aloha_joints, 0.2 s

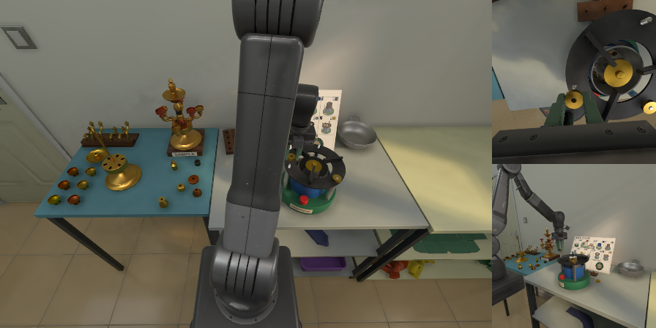R joints 13 30 100 0 49 -12, 450 -158 1015, 0 0 -100, -2 -100 0, 27. Torso joints 535. Base. Head 0 48. Camera -90 -1 1575, 67 0 -74, 0 -100 0
[0.230, 0.530, 1.751, 0.000, 0.860, -0.206, 0.25, 0.535, 0.000, 0.000, 0.000, 0.001, 0.839]

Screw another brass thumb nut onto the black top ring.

[0.229, 0.565, 1.765, 0.000, 0.813, -0.214, 0.21, 0.535, 0.000, 0.000, 0.000, 0.001, 0.839]
